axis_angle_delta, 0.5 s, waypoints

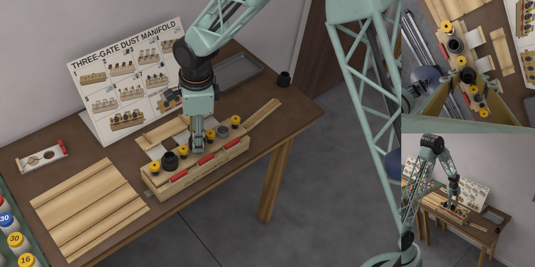R 702 83 136, -1 -1 -100, 86 -51 0, 50. Camera 69 573 1117, 50 -40 -77, -61 -79 1

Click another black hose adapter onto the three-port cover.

position: 0.0 0.0 -0.9; rotation: 0.42 -0.89 -0.19 0.1; gripper: 4.1
